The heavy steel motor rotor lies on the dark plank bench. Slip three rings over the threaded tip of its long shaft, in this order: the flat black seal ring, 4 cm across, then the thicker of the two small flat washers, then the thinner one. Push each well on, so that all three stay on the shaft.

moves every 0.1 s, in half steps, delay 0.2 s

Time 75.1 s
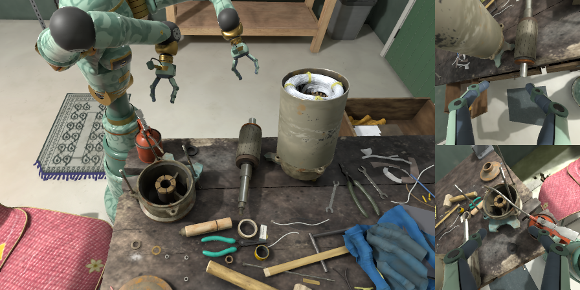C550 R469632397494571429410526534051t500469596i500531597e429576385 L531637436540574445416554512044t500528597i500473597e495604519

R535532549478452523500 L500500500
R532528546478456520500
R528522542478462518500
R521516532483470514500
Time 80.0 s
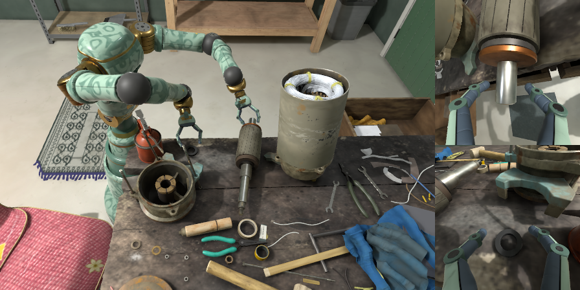C550 R485681399520550416403500476051t500469596i500531597e450620393 L538681424540571442419557514043t500527597i500473597e500656509

hold
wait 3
R500500503
hold
hold
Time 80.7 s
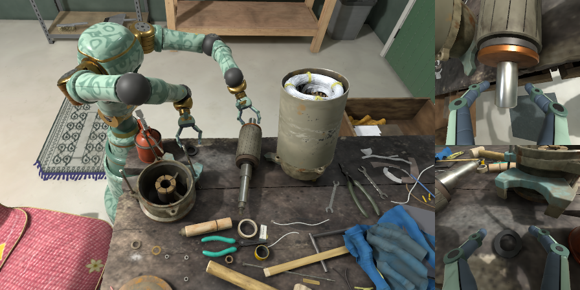C550 R485681399520550416403500476051t500469596i500531597e449620393 L538681424540571442419557514043t500527597i500473597e500656509

R497498500
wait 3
L500498500t500495500i500505500
hold
Lt500495500i500505500
Lt500495500i500505500
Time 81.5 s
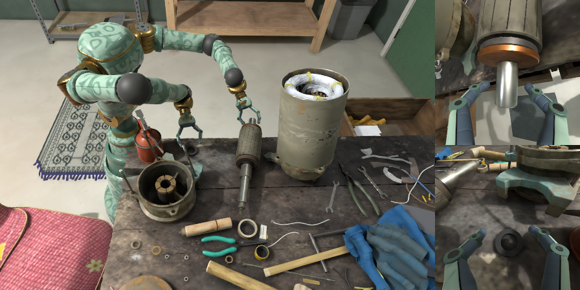C550 R485681399520550416403500476051t500469596i500531597e450620393 L538681424540571442419557514042t500527597i500473597e500656509

Lt500495500i500505500
Lt500495500i500505500
Lt500494500i500505500
Lt500499500i500505500
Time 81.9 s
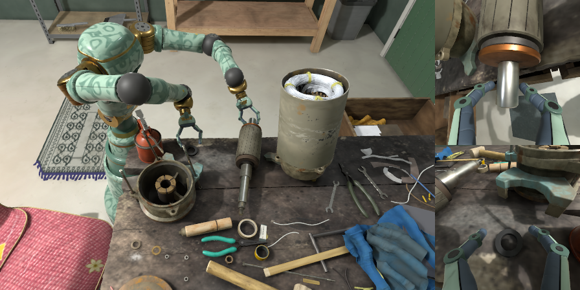C550 R485681399520550416403500476051t500469596i500531597e450620393 L538681424540571442419557514028t500519597i500480597e500656508

Lt500498499i500503499
L500498500t500489496i500515495
L504498502500504500500t500481491i500525487
L510496505500508500500t500476488i500530482
L514496506500510500500i500528483
